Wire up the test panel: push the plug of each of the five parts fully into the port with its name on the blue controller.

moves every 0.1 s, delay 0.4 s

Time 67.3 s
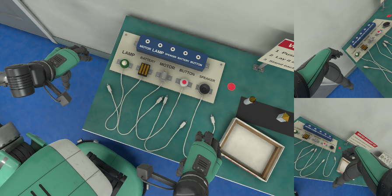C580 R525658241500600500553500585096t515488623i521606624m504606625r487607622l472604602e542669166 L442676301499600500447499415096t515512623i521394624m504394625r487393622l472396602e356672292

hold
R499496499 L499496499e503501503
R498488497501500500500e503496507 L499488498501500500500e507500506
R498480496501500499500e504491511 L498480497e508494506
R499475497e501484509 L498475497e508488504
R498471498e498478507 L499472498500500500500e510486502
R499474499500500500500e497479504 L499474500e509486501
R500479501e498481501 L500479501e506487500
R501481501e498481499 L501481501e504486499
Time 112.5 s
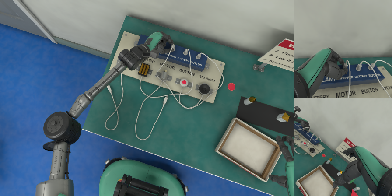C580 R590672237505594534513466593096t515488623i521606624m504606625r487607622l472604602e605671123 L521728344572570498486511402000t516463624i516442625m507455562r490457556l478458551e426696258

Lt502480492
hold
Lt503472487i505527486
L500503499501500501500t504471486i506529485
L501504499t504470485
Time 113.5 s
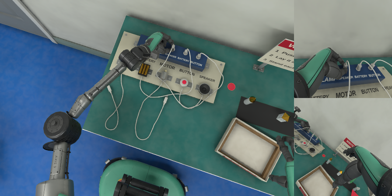C580 R590672237505594534513466593096t515488623i521606624m504606625r487607622l472604602e605671123 L522729344571570499486513402000t516462623i516442625m507455562r490457556l478458551e426696258

L501512499
L501512500500500501500
L501513500
L501514499
L501515499
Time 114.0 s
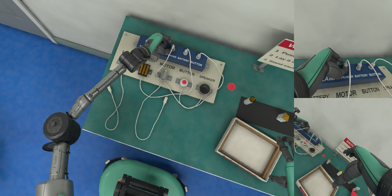C580 R590672237505594534513466593096t515488623i521606624m504606625r487607622l472604602e605671123 L521729344571570501486515402000t516462623i516442625m507455562r490457556l478458551e425697258

L502516499t501471486
L502516499
hold
hold
hold
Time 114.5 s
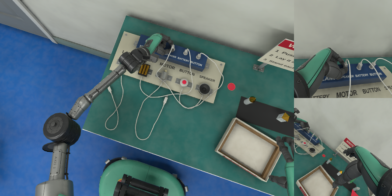C580 R590672237505594534513466593096t515488623i521606624m504606625r487607622l472604602e605671123 L521730344572570502487516402000t518462623i516442625m507455562r490457556l478458551e425697258

L503516498501500505500
L503516498503500508500
L503518498502501507500
L503517499500501504500
L502518499499500504500
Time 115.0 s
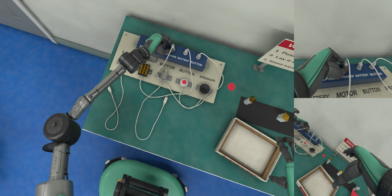C580 R590672237505594534513466593096t515488623i521606624m504606625r487607622l472604602e605671123 L521730344571570503487518402000t519461623i516442625m507455562r490457556l478458551e425697258

L502519499
L502519499499500503500
hold
hold
L502516499
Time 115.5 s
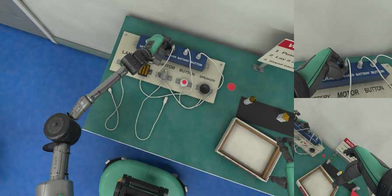C580 R590671236505594534513465593096t515488623i521606624m504606625r487607622l472604602e605671123 L521731344567574506485520403000t519461623i516441625m507455562r490457556l478458551e426697258

L501512500
L501507500
L500502500
L500499500
L500496500e499494502
Lt502470485i506530485
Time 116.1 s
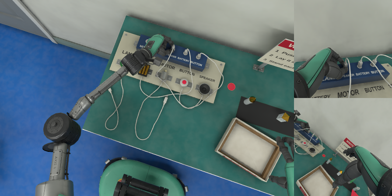C580 R590672237505594534513466593096t515488623i521606624m504606625r487607622l472604602e605671123 L521731344566575506485520403000t519461623i516441625m507455562r490457556l478458551e425697258

Lt501477490i504524490
Lt502476489i505524489
Lt502473487i505527487
Lt501478490i503523490
Lt501492498i502508498
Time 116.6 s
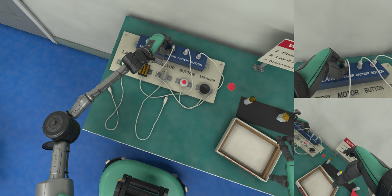C580 R590672237505594534513466593096t515488623i521606624m504606625r487607622l472604602e605671123 L521730344565576504485519403000t518462623i516441625m507455562r490457556l478458551e425695258

L499499500t500501500i501499500
Lt500501500i499499500
Lt500501500i500498500
L498498499t500501500i500498500
L496496499t500506500i500494500m500501502r500501501l500501501
